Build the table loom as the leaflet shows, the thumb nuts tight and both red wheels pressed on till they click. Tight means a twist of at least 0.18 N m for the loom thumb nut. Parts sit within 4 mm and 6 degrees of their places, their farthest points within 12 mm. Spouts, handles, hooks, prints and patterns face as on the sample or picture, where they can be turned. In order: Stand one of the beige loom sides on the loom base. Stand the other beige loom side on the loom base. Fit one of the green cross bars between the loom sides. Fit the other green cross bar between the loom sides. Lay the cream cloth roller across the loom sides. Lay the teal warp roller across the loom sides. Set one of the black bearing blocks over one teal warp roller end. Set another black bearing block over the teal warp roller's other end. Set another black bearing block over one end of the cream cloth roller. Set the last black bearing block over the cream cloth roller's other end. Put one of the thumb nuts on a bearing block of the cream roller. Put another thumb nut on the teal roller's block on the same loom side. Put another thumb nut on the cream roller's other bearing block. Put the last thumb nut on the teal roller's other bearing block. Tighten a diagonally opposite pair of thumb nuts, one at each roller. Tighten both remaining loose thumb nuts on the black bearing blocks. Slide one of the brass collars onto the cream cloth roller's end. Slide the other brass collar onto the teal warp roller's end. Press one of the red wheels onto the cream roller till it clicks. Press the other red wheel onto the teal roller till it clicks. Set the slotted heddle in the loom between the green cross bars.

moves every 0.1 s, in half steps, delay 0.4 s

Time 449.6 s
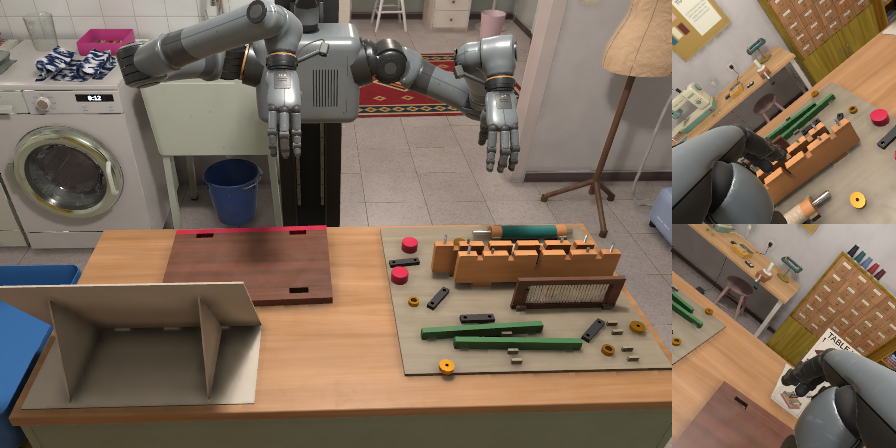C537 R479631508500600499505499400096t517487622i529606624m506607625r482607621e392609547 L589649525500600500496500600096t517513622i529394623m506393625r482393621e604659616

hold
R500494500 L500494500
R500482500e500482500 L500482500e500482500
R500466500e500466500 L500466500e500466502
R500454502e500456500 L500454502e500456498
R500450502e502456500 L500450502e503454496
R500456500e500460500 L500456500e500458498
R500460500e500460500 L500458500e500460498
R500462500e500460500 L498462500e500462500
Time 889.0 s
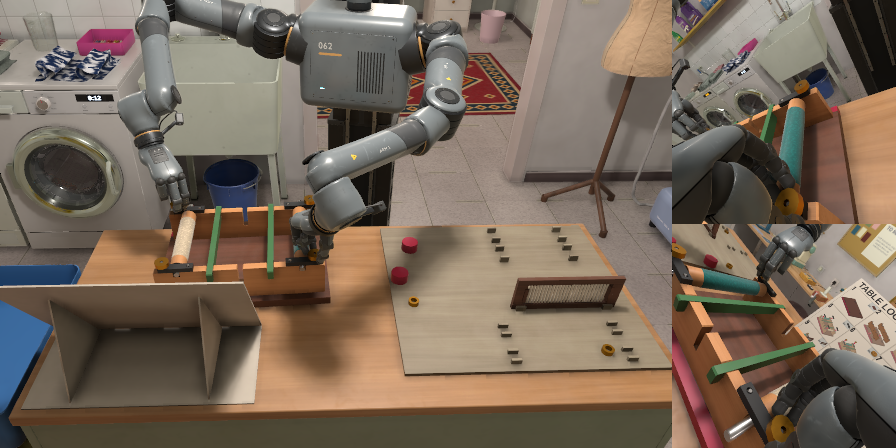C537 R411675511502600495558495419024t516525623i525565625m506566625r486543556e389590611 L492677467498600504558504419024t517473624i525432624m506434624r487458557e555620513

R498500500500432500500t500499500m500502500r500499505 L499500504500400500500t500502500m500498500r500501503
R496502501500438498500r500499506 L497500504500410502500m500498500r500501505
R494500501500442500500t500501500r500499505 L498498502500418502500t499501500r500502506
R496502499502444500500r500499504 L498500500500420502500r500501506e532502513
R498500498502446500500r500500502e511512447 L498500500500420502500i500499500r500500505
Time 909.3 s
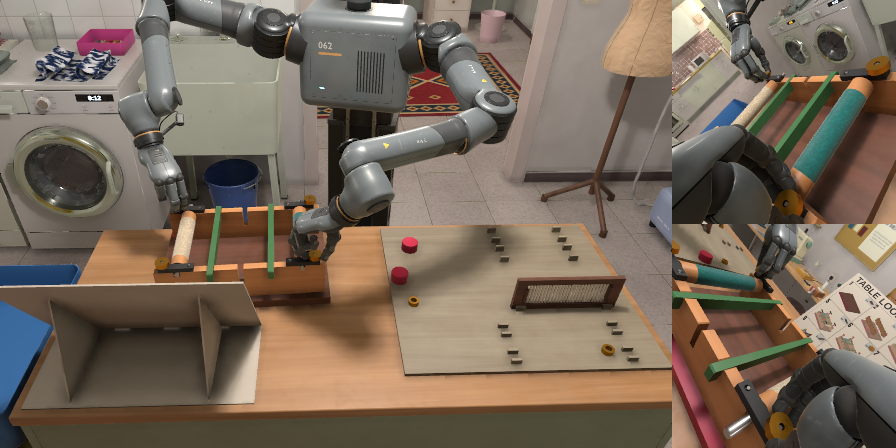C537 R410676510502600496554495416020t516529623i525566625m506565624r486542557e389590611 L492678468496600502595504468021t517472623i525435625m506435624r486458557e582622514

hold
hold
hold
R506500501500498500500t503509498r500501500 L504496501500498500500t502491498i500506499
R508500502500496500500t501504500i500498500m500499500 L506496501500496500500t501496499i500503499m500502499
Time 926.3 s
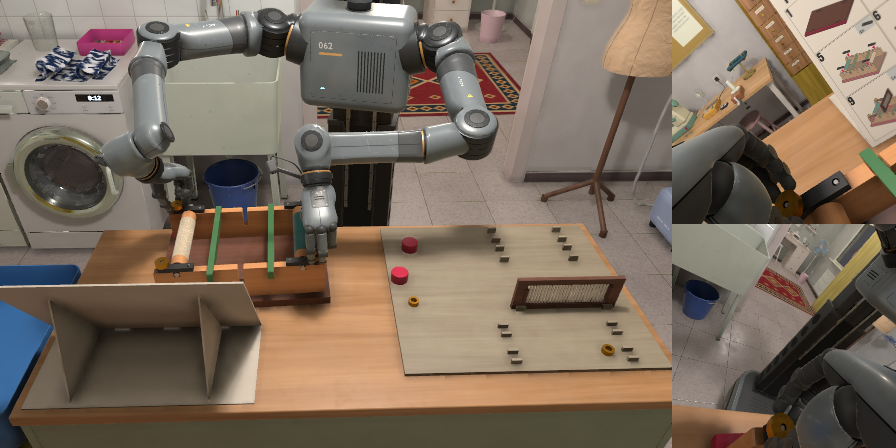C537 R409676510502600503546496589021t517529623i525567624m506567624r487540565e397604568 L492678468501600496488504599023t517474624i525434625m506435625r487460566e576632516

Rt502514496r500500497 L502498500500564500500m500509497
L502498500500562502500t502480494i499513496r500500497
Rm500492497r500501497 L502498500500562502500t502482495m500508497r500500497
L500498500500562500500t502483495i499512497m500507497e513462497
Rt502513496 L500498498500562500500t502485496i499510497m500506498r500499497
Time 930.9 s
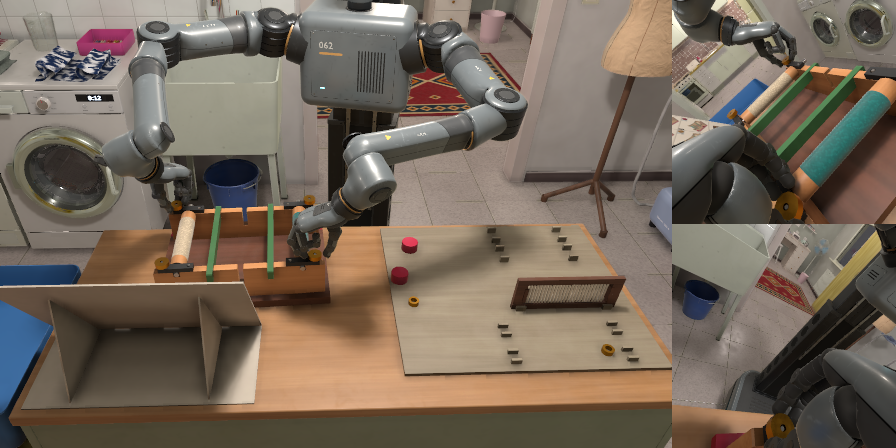C537 R409676510501600503546496589020t517529623i525566625m506566624r486543556e397604568 L492677469497600501600503496032t517478623i526428625m506430624r486457558e589620515

L500502500500404500500r500501502
L498502500498394500500
L498504500498390500500
L498506500500390500500
L498506500500392498500e396526487
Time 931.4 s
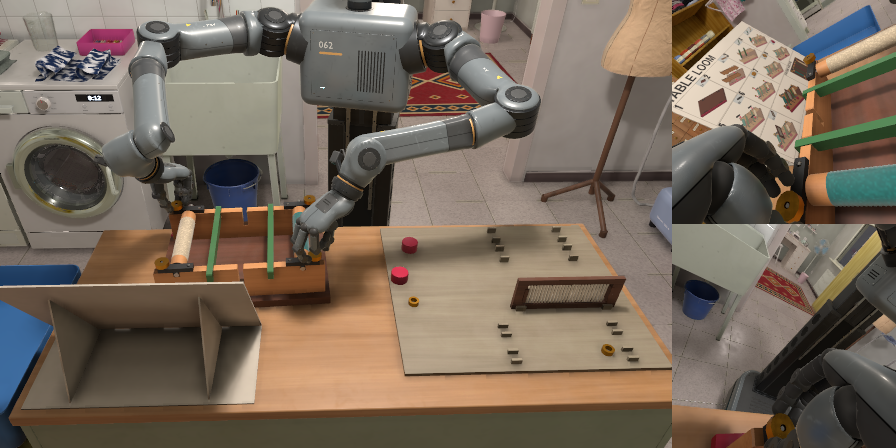C537 R409676510501600503546496589020t517529623i525566624m506566624r486543556e397604568 L492677469497600498574503567035t517479623i526428624m506428624r487459565e596622518

L498506500499412496500
L500502500499454496500
hold
Rt501517495i499491497m500492497 L502500500
Rt501516496i499491498
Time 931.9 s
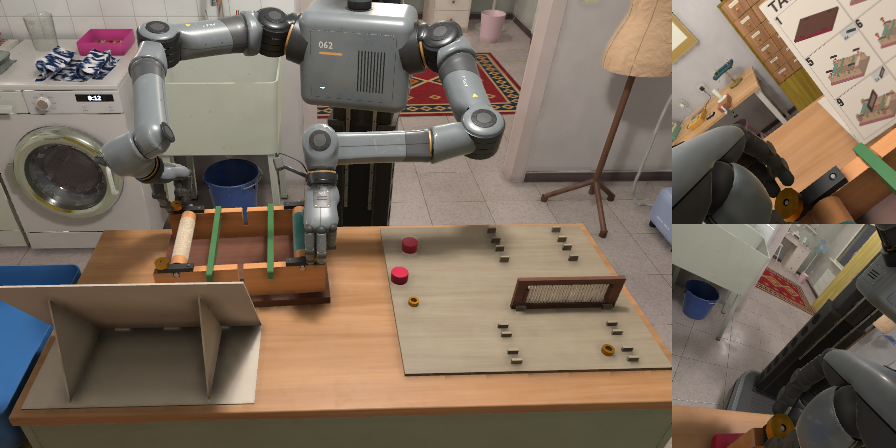C537 R409676510501600503546496589020t517529623i525566624m506566624r486543556e397604568 L492678469499600497481503598035t517479623i526428624m506428624r487460567e576633516

Rt501514496i499492498m500493498 Lt500496500i500504500m500505500
L500500500502502500500t500490500i499509500m500510500
L500500498t500489500i499511500m500510500
L500500498500502500500t500494499i500502500m500502499
Rt501513497i500493498 L500500500500504500500t501486495i500504498m500504497r500500498
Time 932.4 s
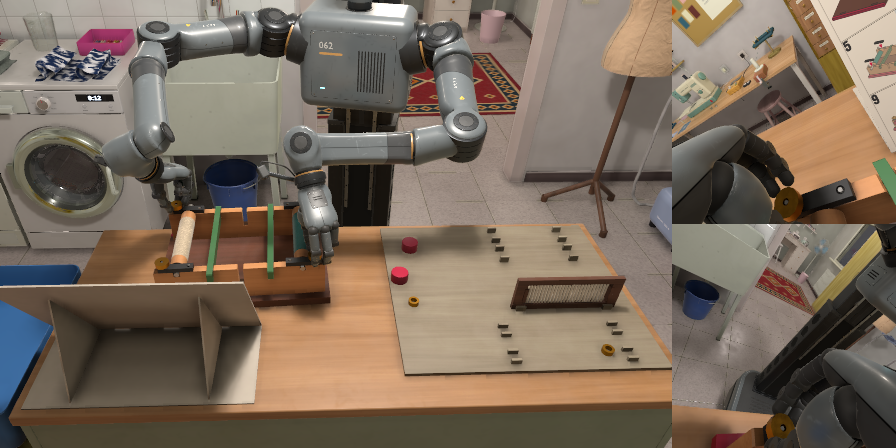C537 R409676510501600503546496589020t516529623i525566624m506566624r486543556e397604568 L492678468502600496462504592035t517479623i526428624m506428624r487460566e570634516

Rt501512497m500494498 L500502500500504500500t503474490i499510496m500510495r500500497
L500500500500506500500t503472489i499513496m500512495
L502498500500512500500t503473489i499516495m500514494r500500497
L502498500500522500500m500514494r500500497
L502498500500530500500i499517495
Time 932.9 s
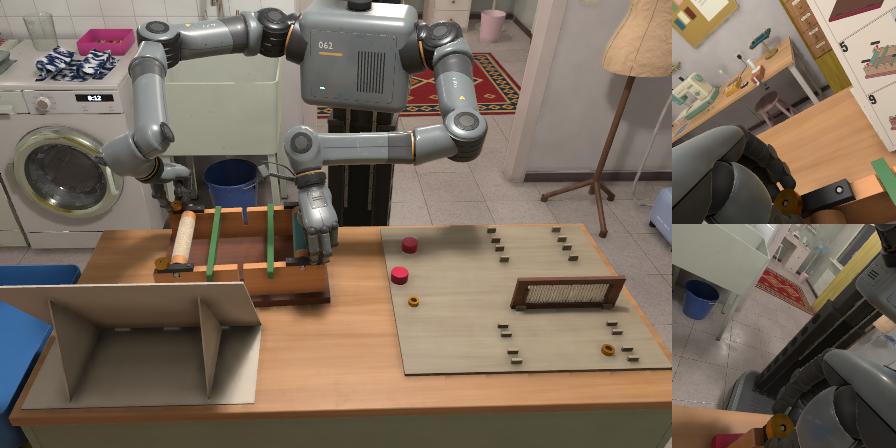C537 R409676510501600503546496589020t516529623i525566625m506566624r486543556e397604568 L491678468502600497464504593022t517472623i525433625m506435624r487460566e570634516

Rt501511497 L502498500500536500500r500500497
L500498500500540502500e538488502
L500498502500540502500
Rt501512497 L500498502500540500500t498473489m500512495r500499498
L498498502500540500500
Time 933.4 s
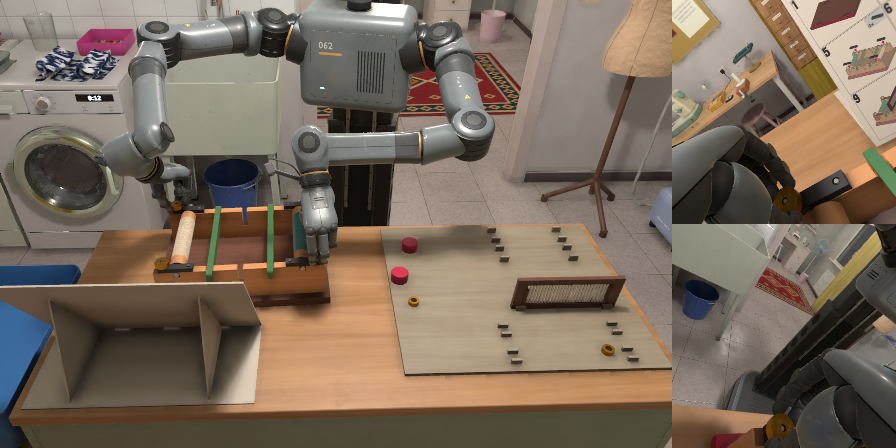C537 R409676510501600503546496589020t516529623i525566625m506566624r486543556e397604568 L492678468501600497480504598018t519469622i525433624m506436623r487460561e575633516

Rt501514496 L498498502500540500500
Rt501512497 L498498502500532502500t495474490m500510496r500499498e526486503
Rt501514496 L498498502500518502500
Rt501515495i499492497m500493497 L496498501
Rt502517495i499491498m500492497 Lt493474489r500499500
